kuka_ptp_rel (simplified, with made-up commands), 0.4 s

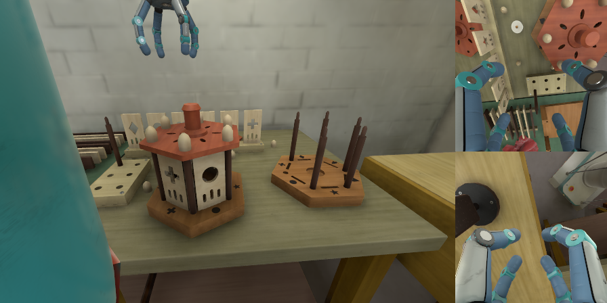R joints 81 74 -59 117 103 -97 -25, 421 -284 235, -1 -1 -100, 5 100 -1, 39, tips 0 -26 123, 26 0 123, 0 26 123, -26 0 123. L joints 70 116 -54 118 116 -95 118, 327 476 291, -2 0 -100, 7 -100 0, 91, tips 0 55 124, 50 0 123, 0 -50 123, -50 0 123. Torso joints 427. Base. Head 52 24. Camera 155 72 254, 56 72 -42, 78 -62 -2

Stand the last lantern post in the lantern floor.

R: PTP_REL {A1 0.01, A2 -0.05, A3 -0.02, A4 -0.07, A5 -0.01, A6 -0.02, A7 -0.02}
R: GRIP(39.0)
L: PTP_REL {A1 -4.58, A2 16.50, A3 -10.31, A4 5.91, A5 1.05, A6 11.29, A7 -11.90}
L: GRIP(62.5)
L: SET_thumb({thumb_x 0.0, thumb_y -10.9, thumb_z 0.0})
L: SET_index({index_x -13.8, index_y 0.0, index_z 0.0})
L: SET_middle({middle_x 0.0, middle_y 13.8, middle_z 0.0})
L: SET_ring({ring_x 13.8, ring_y 0.0, ring_z 0.0})
